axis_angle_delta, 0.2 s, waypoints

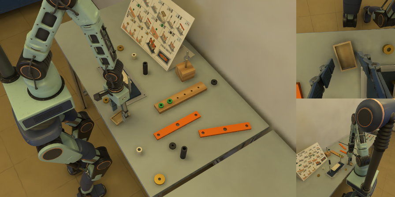R 263 -170 49, 0 0 -100, -21 98 0, 62. Base. Camera 3 -873 1168, 29 51 -81, 86 -51 -1

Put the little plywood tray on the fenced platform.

position: 0.0 0.0 -1.6
base: 0.0 0.0 0.0
